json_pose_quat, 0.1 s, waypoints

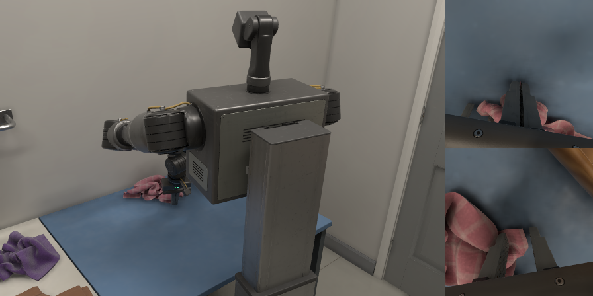R 573 0 817, -4 3 -100, -42 -91 -1, 30. L 507 59 819, 27 -4 -96, 15 99 0, 2. Base. Camera -904 636 1755, 79 -44 -41, -47 -88 4
{"right": {"position": [0.573, 0.000, 0.817], "rotation": [0.008, -0.976, 0.216, 0.023], "gripper": 0.030}, "left": {"position": [0.507, 0.059, 0.819], "rotation": [0.140, 0.072, 0.988, -0.011], "gripper": 0.002}, "base": [0.000, 0.000, 0.000]}

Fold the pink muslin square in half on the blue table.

{"right": {"position": [0.573, 0.000, 0.811]}, "left": {"position": [0.506, 0.059, 0.819], "rotation": [0.140, 0.074, 0.987, -0.011], "gripper": 0.000}}
